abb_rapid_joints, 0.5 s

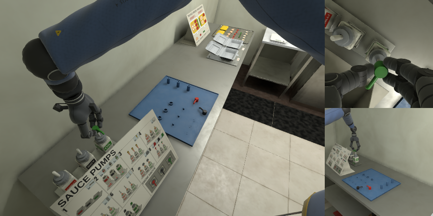R joints 114 7 -128 78 -63 27 -143, 904 -6 204, 3 -5 -100, 53 -85 6, 13, tips 0 -18 175, 15 17 178, -15 18 177. Torso joints 721. Base. Camera 479 161 729, 35 -58 -74, -85 -52 1
MoveAbsJ [114.0,7.0,-127.8,77.7,-63.2,27.1,-142.6], vmax, fine, tool0;
g_MoveTo 12.6;
Set_thumb [0.0,-18.0,175.5];
Set_index [15.2,16.7,177.5];
Set_middle [-15.2,17.7,177.5];
Set_torso [720.7];
Set_base [0.0,0.0,0.0];

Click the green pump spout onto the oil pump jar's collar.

MoveAbsJ [113.3,6.9,-128.0,77.6,-62.8,26.6,-142.4], vmax, fine, tool0;
g_MoveTo 0.2;
Set_thumb [0.0,-13.8,174.0];
Set_index [15.2,12.7,176.4];
Set_middle [-15.2,13.2,176.0];
